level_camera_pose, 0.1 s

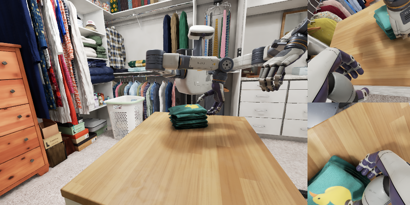R 248 196 691, -76 64 -4, 64 76 3, 62, tips 15 8 124, 21 85 125, 4 84 125, -13 83 122, -28 87 110. L 443 84 525, 0 100 0, 99 0 12, 28, tips 15 -26 124, 21 -69 126, 4 -69 125, -12 -68 121, -28 -71 109. Base. Camera 282, -1 22 98, 100 5 0
R562549423424564496564576503062t500500500i500500500m500500500r500500500l500500500 L611521381500600500599500512028t500500500i500500500m500500500r500500500l500500500 B500500500

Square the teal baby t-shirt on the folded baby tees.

R564548423424565496565576503061t500501500m500501500r501502500 Li500499500
